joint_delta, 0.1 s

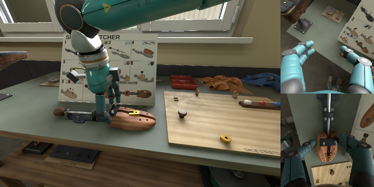R joints 98 21 -85 83 -105 81 -87, 484 44 55, 18 -9 -98, 97 -15 19, 66, tips 0 -42 145, 12 40 147, -12 42 146. L joints 60 87 -31 126 -117 84 -21, 507 349 259, 60 16 -79, 26 -97 0, 69, tips 0 44 145, 12 -43 147, -12 -43 147. Torso joints 459. Base. Head -7 28. Camera 197 -11 253, 88 -11 -46, -12 -99 0

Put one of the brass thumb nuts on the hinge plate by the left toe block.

R502501502502502502500501t500500501i500500500m500500500 L500500500500500500500501i500500500m500500500 E500500
